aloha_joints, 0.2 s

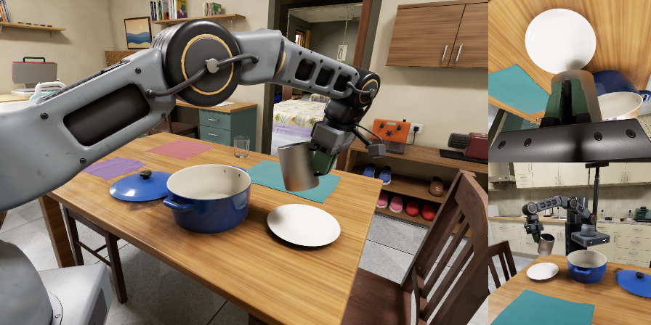R joints 70 56 46 13 82 75, 304 -556 971, 19 13 -97, -53 85 1, 10. Torso joints 478. Camera -204 -248 1191, 91 -21 -36, -22 -98 2
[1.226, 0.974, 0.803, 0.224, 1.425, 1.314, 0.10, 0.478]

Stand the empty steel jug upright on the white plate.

[1.280, 1.079, 0.738, 0.369, 1.432, 1.280, 0.00, 0.478]
